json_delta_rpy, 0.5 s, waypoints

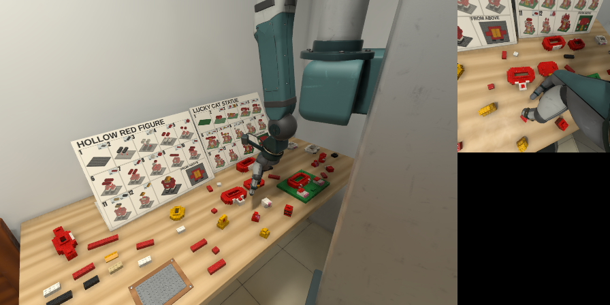R 110 367 94, -52 7 -85, 80 38 -46, 14, tips 15 27 125, 15 68 126, 6 43 74. Base. Camera -405 129 533, 75 47 -47, 52 -85 -3

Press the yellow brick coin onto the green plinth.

{"arm": {"position": {"x": -55.9, "y": 31.3, "z": -10.1}, "rotation": {"roll": 5.8, "pitch": -17.2, "yaw": 38.2}, "grip": 0.15, "thumb": {"thumb_x": -0.1, "thumb_y": 0.2, "thumb_z": 0.0}, "index": {"index_x": -0.2, "index_y": -0.1, "index_z": 0.0}, "middle": {"middle_x": -0.9, "middle_y": 0.2, "middle_z": -0.2}}}
